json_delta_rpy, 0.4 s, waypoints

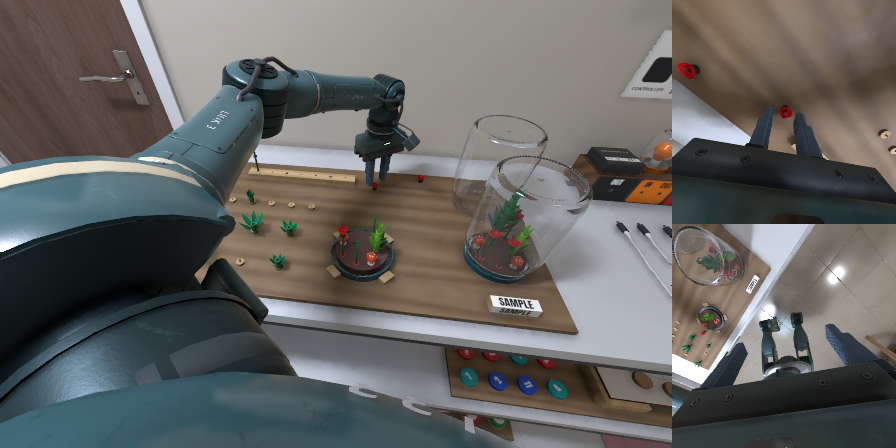R 408 -85 1274, 0 0 -100, 0 -100 0, 110. L 577 434 868, 0 0 -100, -96 27 0, 29. Base. Head 47 44. Camera 85 60 1295, 49 52 -70, 73 -69 0

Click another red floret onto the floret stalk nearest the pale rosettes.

{"right": {"position": {"x": 0.1, "y": -0.2, "z": -0.7}}, "left": {"position": {"x": -1.4, "y": -0.5, "z": -16.8}, "rotation": {"roll": 0.1, "pitch": -0.4, "yaw": 0.0}}, "base": {"forward": -0.5, "left": 0.0, "turn_left": 0.0}}
